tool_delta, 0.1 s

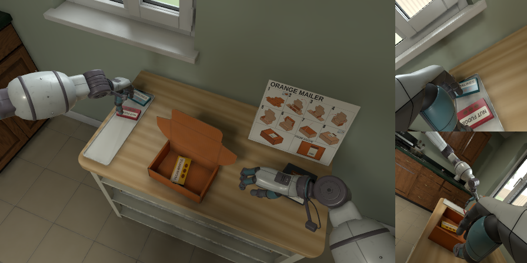R 217 812 340, -32 93 18, -81 -37 46, 20, tips 21 38 153, 30 78 155, 6 78 155. L -266 913 770, -1 100 1, -24 1 -97, 76, tips 21 -10 153, 29 -106 155, 6 -106 155. Base. Camera 1823, 5 82 57, 100 -6 0

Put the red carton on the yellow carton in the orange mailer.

R500500500500500500501t500500500i500500500m500500500 L503500529500500501501t500500500i500500500m500500500 B500500500
